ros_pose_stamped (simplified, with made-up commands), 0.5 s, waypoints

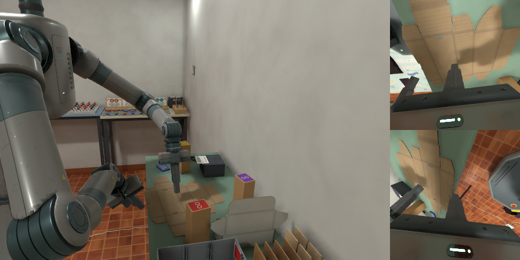R 360 -56 34, 38 48 -79, -87 -12 -49, 0. L 513 6 48, 4 -33 -94, 99 12 0, 0. Base. Camera 381 -886 619, 21 93 -31, 98 -21 3
right_pose: {position: {x: 0.3600, y: -0.0556, z: 0.0338}, orientation: {x: -0.747, y: 0.581, z: -0.003, w: 0.323}}
right_gripper: {position: 0.0000}
left_pose: {position: {x: 0.5129, y: 0.0057, z: 0.0479}, orientation: {x: 0.652, y: 0.738, z: -0.112, w: 0.129}}
left_gripper: {position: 0.0000}
base: {forward: 0.0000, left: 0.0000, turn_left: 0.000}

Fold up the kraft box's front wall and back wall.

right_pose: {position: {x: 0.3487, y: -0.0504, z: 0.0167}, orientation: {x: -0.744, y: 0.568, z: -0.027, w: 0.351}}
left_pose: {position: {x: 0.5115, y: 0.0070, z: 0.0125}, orientation: {x: 0.652, y: 0.739, z: -0.112, w: 0.130}}
left_gripper: {position: 0.0002}
base: {forward: 0.0001, left: -0.0001, turn_left: 0.000}
